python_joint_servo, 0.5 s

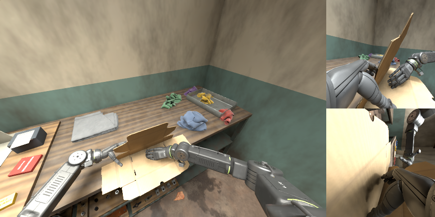R joints 34 42 -64 102 63 -25 -74, 506 -57 811, 70 18 -69, -21 98 5, 81, tips 10 -9 103, 18 91 104, 3 89 105, -11 90 102, -24 88 86. L joints 23 36 -31 85 116 -55 -29, 489 99 881, -29 -78 -55, -78 53 -34, 81, tips 13 11 103, 17 -82 106, 3 -90 105, -10 -90 102, -24 -88 86. Torso joints 727. Base. Head -13 36. Camera 136 -19 1413, 79 -18 -59, -22 -97 0
right.servo_j([0.599, 0.737, -1.117, 1.773, 1.101, -0.437, -1.299])
right.gripper.move(0.081)
right.move_thumb(0.010, -0.009, 0.103)
right.move_index(0.018, 0.091, 0.104)
right.move_middle(0.003, 0.089, 0.105)
right.move_ring(-0.011, 0.090, 0.102)
right.move_little(-0.024, 0.088, 0.086)
left.servo_j([0.405, 0.637, -0.549, 1.487, 2.023, -0.965, -0.514])
left.gripper.move(0.081)
left.move_thumb(0.013, 0.011, 0.103)
left.move_index(0.017, -0.082, 0.106)
left.move_middle(0.003, -0.090, 0.105)
left.move_ring(-0.010, -0.090, 0.102)
left.move_little(-0.024, -0.088, 0.086)
torso.move(0.727)
base.move(0.000, 0.000, 0.000)
head.move(-0.225, 0.629)

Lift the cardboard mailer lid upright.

right.servo_j([0.605, 0.732, -1.130, 1.758, 1.122, -0.440, -1.317])
right.gripper.move(0.070)
right.move_thumb(0.016, -0.006, 0.103)
right.move_index(0.024, 0.083, 0.107)
right.move_middle(0.003, 0.090, 0.105)
left.servo_j([0.457, 0.750, -0.681, 1.692, 1.704, -0.886, -0.447])
left.move_index(0.017, -0.079, 0.107)
torso.move(0.725)
